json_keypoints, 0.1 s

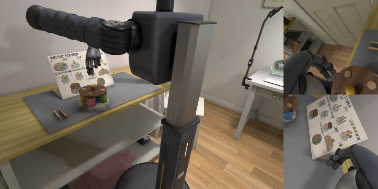R 495 -197 248, 0 0 -100, 52 86 0, 54, tips 15 12 125, 24 81 125, 7 82 126, -10 40 66, -22 40 59. L 381 188 220, 0 0 -100, 84 -54 0, 35, tips 15 -22 124, 24 -72 125, 6 -72 125, -10 -40 66, -22 -39 59. Base. Camera -491 569 550, 67 -59 -45, -64 -77 4
{"right": {"points": [494.4, -197.2, 368.0, 475.4, -229.2, 248.0, 513.8, -165.7, 248.0], "thumb": [15.1, 12.1, 124.6], "index": [24.1, 80.6, 125.3], "middle": [6.8, 81.8, 125.5], "ring": [-10.0, 40.4, 66.0], "little": [-21.6, 39.6, 59.2]}, "left": {"points": [381.1, 188.1, 339.7, 404.5, 173.3, 219.8, 357.7, 203.0, 219.7], "thumb": [15.2, -21.6, 124.0], "index": [23.9, -72.0, 125.1], "middle": [6.4, -72.1, 124.8], "ring": [-10.1, -40.5, 65.7], "little": [-21.7, -39.4, 59.3]}, "base": [0.0, 0.0, 0.000]}

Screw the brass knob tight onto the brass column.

{"done": true}
